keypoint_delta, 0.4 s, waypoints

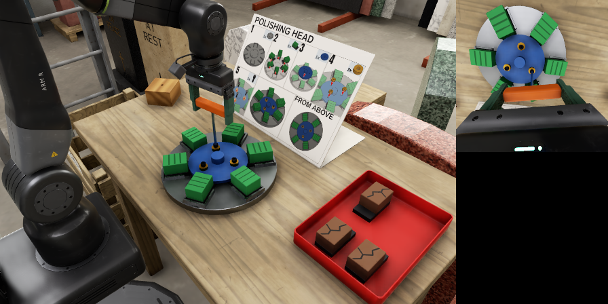R -68 474 731, -2 100 -1, -77 -1 64, 95. Base. Camera 631, -4 64 77, 100 6 0

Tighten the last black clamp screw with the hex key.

R500501498404501473597501536
